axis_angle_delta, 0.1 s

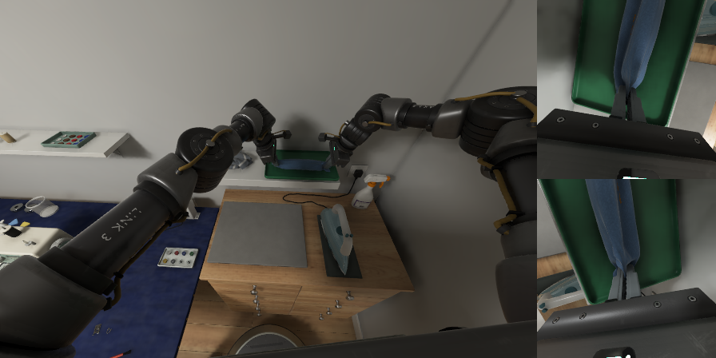R 679 -301 1155, 31 17 -94, 95 -14 29, 3. L 712 -92 1156, 21 -36 -91, -95 14 -28, 5. Base. Head -5 45. Camera 131 -8 1645, 70 -6 -71, -9 -100 0

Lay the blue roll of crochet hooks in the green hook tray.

right position: 0.0 0.0 -0.1; rotation: -0.01 1.00 -0.07 0.7; gripper: 0.4
left position: -0.1 0.1 0.1; rotation: 0.63 0.77 -0.01 0.3; gripper: 0.4
base: 0.0 0.0 0.0
